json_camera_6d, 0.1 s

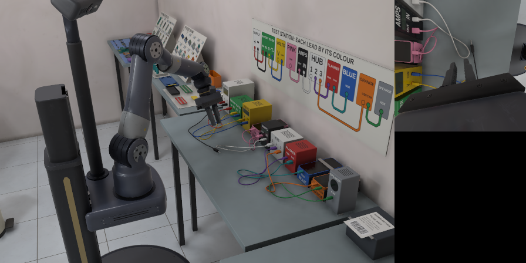R 79 -41 1713, 32 94 12, -76 33 -55, 20. Base. Camera 1638, -4 -89 -45
{"arm": {"position": [0.079, -0.041, 1.713], "rotation": [0.559, -0.088, -0.825, -0.765, 0.330, -0.553], "gripper": 0.020}, "base": [0.000, 0.000, 0.000]}

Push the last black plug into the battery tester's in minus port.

{"arm": {"position": [0.073, -0.011, 1.678], "rotation": [0.465, -0.058, -0.884, -0.842, 0.278, -0.461], "gripper": 0.020}, "base": [0.000, 0.000, 0.000]}
